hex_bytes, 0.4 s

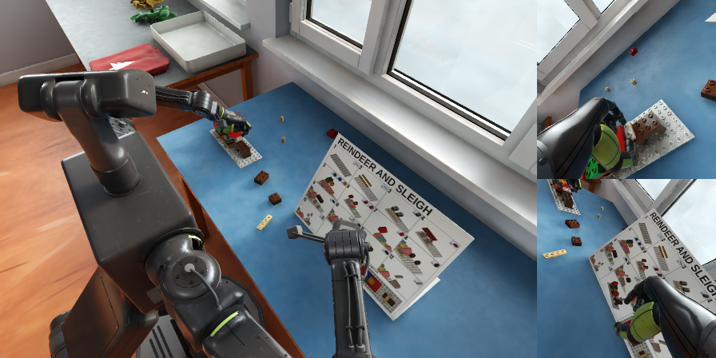R 152 730 395, 1 100 0, 36 0 93, 22, tips 15 21 124, 15 72 125, 6 43 74, -10 40 66, -21 39 60. L -134 819 917, 0 100 1, -84 1 -54, 16, tips 17 -25 107, 17 -67 108, 7 -45 65, -10 -43 58, -22 -41 52. Base. Camera 875, -2 75 66, 100 2 0

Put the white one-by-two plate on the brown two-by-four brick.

800800800800800800C548008008008008008008008008008008008008008008008038068187DF8797FFFE1800800800800800800800800800800800800800800800800800800
